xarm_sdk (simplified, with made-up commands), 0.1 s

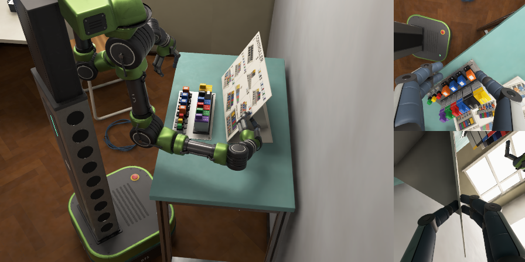R 483 -348 137, 54 84 5, -74 45 50, 0, tips 0 -7 145, 12 8 146, -12 8 147. L 357 68 153, 0 0 -100, 99 14 0, 61, tips 0 39 146, 12 -39 147, -12 -39 147. Base. Camera -328 -1217 1303, 37 57 -73, 84 -54 1
right.set_servo_cartesian([483.4, -348.4, 136.8, 84.3, 59.8, 142.3])
right.set_gripper_position(0)
right.move_thumb(0.0, -6.6, 145.4)
right.move_index(11.5, 8.3, 146.5)
right.move_middle(-11.5, 8.2, 147.0)
left.set_servo_cartesian([357.2, 68.1, 153.0, -179.9, 0.0, 98.0])
left.set_gripper_position(409)
left.move_thumb(0.0, 39.2, 145.5)
left.move_index(11.5, -38.5, 146.7)
left.move_middle(-11.5, -38.5, 147.0)
base.move(0.0, 0.0, 0.0)

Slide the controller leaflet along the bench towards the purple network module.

right.set_servo_cartesian([460.8, -381.9, 137.0, 84.3, 59.7, 142.5])
right.move_thumb(0.0, 7.1, 138.8)
right.move_index(11.5, -1.1, 142.7)
right.move_middle(-11.5, -3.8, 141.9)
left.set_servo_cartesian([357.2, 68.2, 152.9, -179.9, 0.0, 98.0])
left.set_gripper_position(410)
left.move_thumb(0.0, 39.3, 145.5)
left.move_index(11.5, -38.4, 146.7)
left.move_middle(-11.5, -38.7, 147.0)
base.move(0.0, -0.1, 0.0)
